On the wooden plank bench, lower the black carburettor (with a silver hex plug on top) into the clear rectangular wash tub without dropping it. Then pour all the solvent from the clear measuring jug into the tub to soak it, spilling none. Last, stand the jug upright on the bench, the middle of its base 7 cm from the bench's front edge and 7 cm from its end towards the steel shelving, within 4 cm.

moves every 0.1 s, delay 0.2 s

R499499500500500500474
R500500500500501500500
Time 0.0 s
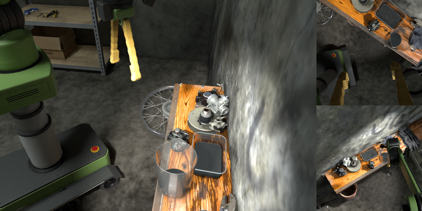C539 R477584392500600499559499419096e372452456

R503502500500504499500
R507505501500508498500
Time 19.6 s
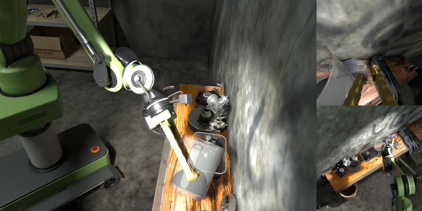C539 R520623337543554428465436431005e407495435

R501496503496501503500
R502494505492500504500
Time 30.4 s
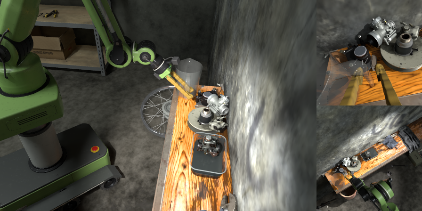C539 R534656463570571494485506401032e421498467

R497497500
R493492500
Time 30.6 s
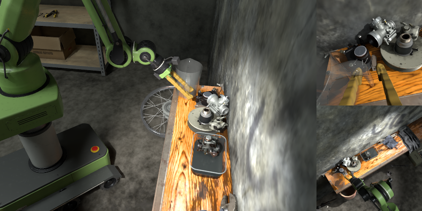C539 R534656463570571494485506401032e421498468

R486485501
R478477501
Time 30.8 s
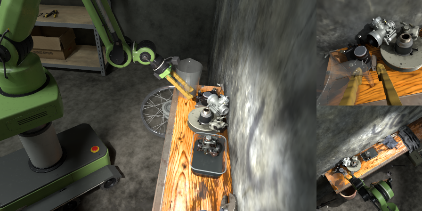C539 R534656463570571494485506401032e420498468

R471471502
R469468502
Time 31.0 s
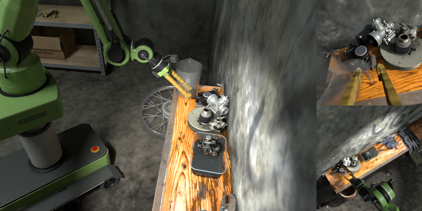C539 R531653464570571494485506401032e417496468

R471471501
R475475501
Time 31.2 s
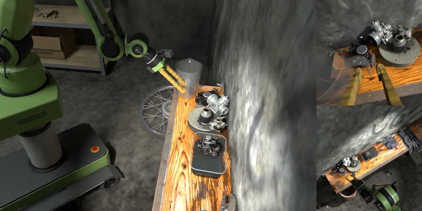C539 R525647464570571494485506401032e408491468

R481481501
R486485500
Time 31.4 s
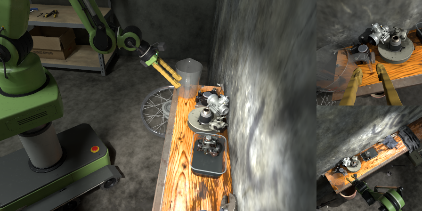C539 R519641465570571494485506401032e398486469

R492491499
hold
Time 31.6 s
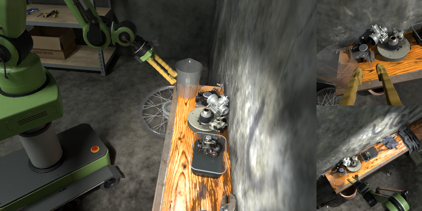C539 R514636465570571494485506401032e388483469

R499499499
hold
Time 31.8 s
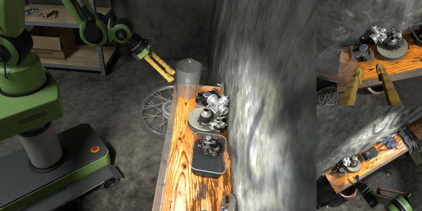C539 R513635465570571494485506401032e387482469

hold
hold
